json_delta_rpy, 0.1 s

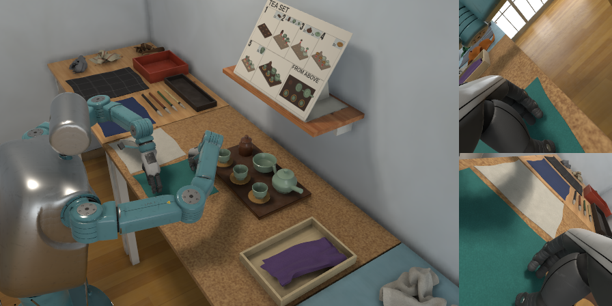R 654 -38 26, 0 -2 -100, 10 99 -2, 34, tips 15 22 124, 21 71 125, 4 72 125. L 468 -21 26, 0 1 -100, 11 99 1, 35, tips 15 -22 124, 21 -71 125, 4 -72 126. Base. Camera -41 -1207 1098, 48 65 -59, 81 -58 1

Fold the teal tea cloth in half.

{"right": {"position": {"x": -0.1, "y": -0.2, "z": -1.6}}, "left": {"position": {"x": -0.1, "y": 0.1, "z": -1.8}}}
